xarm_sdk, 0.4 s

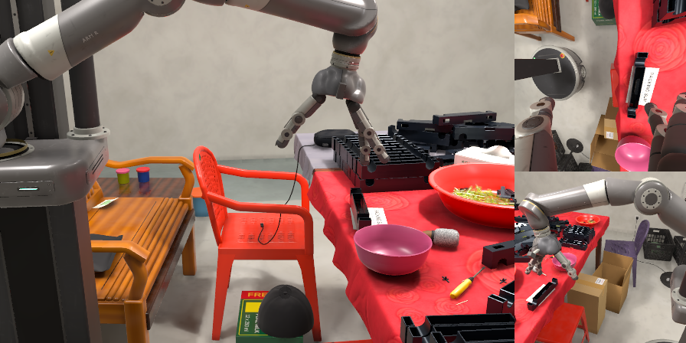R -33 663 167, -3 -20 -98, 13 97 -21, 152, tips 0 -93 176, 30 125 157, 0 91 178, -30 125 157. Camera 1187 446 514, -95 5 -31, 6 100 -2
arm.set_servo_cartesian([-33.1, 663.0, 166.9, -168.1, 0.0, 172.6])
arm.set_gripper_position(850)
arm.move_thumb(0.0, -92.8, 175.8)
arm.move_index(30.3, 124.7, 157.0)
arm.move_middle(0.0, 90.8, 178.0)
arm.move_ring(-30.3, 124.7, 157.0)

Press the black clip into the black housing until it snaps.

finish()
